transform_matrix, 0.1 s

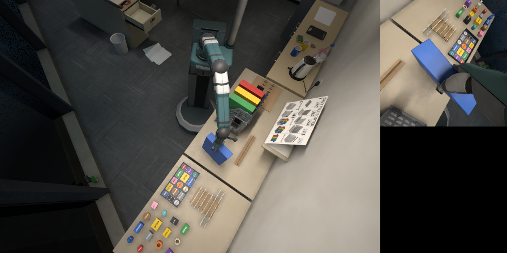R 645 197 1091, -51 33 -80, 66 -44 -60, 66, tips 24 53 119, 26 134 107, 6 135 115. Base. Camera 1038 -7 2286, -36 -2 -93, -14 99 3
matrix: 0.552 0.663 -0.506 0.645 0.834 -0.442 0.331 0.197 -0.004 -0.605 -0.796 1.091; gripper: 0.066; thumb: 0.024 0.053 0.119; index: 0.026 0.134 0.107; middle: 0.006 0.135 0.115
base: 0.000 0.000 0.000

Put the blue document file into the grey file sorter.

matrix: 0.552 0.666 -0.502 0.643 0.834 -0.441 0.332 0.197 -0.001 -0.602 -0.799 1.099; gripper: 0.051; thumb: 0.022 0.071 0.109; index: 0.026 0.130 0.111; middle: 0.005 0.134 0.116
